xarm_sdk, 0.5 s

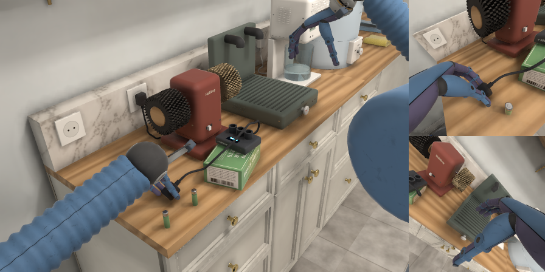R 545 -639 257, 0 0 -100, 100 0 0, 116, tips 15 -27 139, 23 111 142, 6 111 142, -11 112 137. L 661 -123 36, -7 -42 -91, -99 17 0, 37, tips 15 -16 145, 23 -68 142, 6 -69 142, -11 -62 137. Camera 90 355 636, 58 -63 -52, -76 -65 -5
right.set_servo_cartesian([544.6, -639.0, 257.2, -179.9, -0.1, 90.0])
right.set_gripper_position(850)
right.move_thumb(15.0, -27.0, 138.7)
right.move_index(23.0, 110.7, 142.2)
right.move_middle(6.0, 111.0, 142.1)
right.move_ring(-10.5, 111.5, 137.5)
left.set_servo_cartesian([661.2, -122.9, 36.3, -179.9, -25.0, -99.5])
left.set_gripper_position(273)
left.move_thumb(14.8, -15.8, 144.6)
left.move_index(23.1, -67.8, 142.2)
left.move_middle(6.0, -68.5, 141.9)
left.move_ring(-11.0, -62.1, 137.3)

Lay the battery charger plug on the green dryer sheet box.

right.set_servo_cartesian([544.4, -639.2, 257.2, -179.8, -0.1, 90.0])
left.set_servo_cartesian([655.9, -141.6, 97.1, -177.9, -18.1, -105.8])
left.set_gripper_position(156)
left.move_thumb(15.9, -27.9, 145.3)
left.move_index(22.0, -58.1, 139.4)
left.move_middle(5.9, -63.9, 140.3)
left.move_ring(-10.9, -61.8, 137.3)
